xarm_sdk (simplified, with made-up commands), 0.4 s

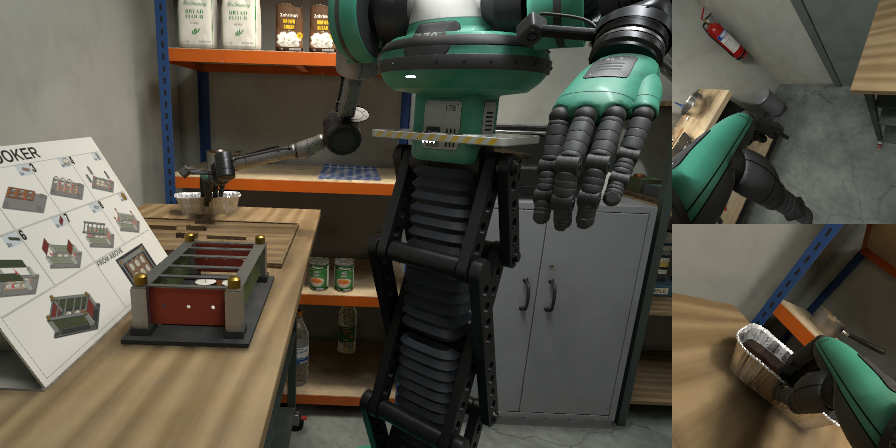R 55 -764 904, -17 -41 -90, -33 -84 44, 0, tips 15 42 125, 21 54 125, 4 51 126, -13 50 122, -28 51 110. L 392 336 1115, 0 1 -100, -100 1 0, 96, tips 15 12 123, 21 -106 124, 4 -106 125, -13 -107 122, -28 -104 102. Base. Camera 852 445 1191, -74 -63 -24, -66 75 3
right.set_servo_cartesian([54.8, -764.0, 904.5, 153.9, 0.4, -21.6])
right.set_gripper_position(0)
right.move_thumb(15.4, 41.6, 124.5)
right.move_index(21.1, 53.8, 125.5)
right.move_middle(3.8, 51.4, 125.6)
right.move_ring(-12.7, 49.9, 121.7)
right.move_little(-27.7, 51.1, 109.8)
left.set_servo_cartesian([392.5, 336.2, 1115.4, 179.9, 0.5, -90.5])
left.set_gripper_position(850)
left.move_thumb(15.0, 12.0, 123.1)
left.move_index(21.1, -105.6, 124.2)
left.move_middle(4.0, -106.2, 125.3)
left.move_ring(-12.6, -106.9, 121.5)
left.move_little(-28.1, -104.4, 102.2)
base.move(0.0, 0.0, 0.0)

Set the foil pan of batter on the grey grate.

right.set_servo_cartesian([54.8, -764.4, 910.3, 153.9, 0.4, -21.6])
right.set_gripper_position(3)
right.move_thumb(22.4, 85.0, 94.5)
right.move_index(19.0, 25.4, 110.3)
right.move_middle(4.9, 36.0, 116.1)
right.move_ring(-10.8, 41.6, 118.0)
right.move_little(-27.5, 49.2, 109.7)
left.set_servo_cartesian([392.5, 336.2, 1115.4, 179.9, 0.4, -90.5])
base.move(0.2, 0.0, 0.0)
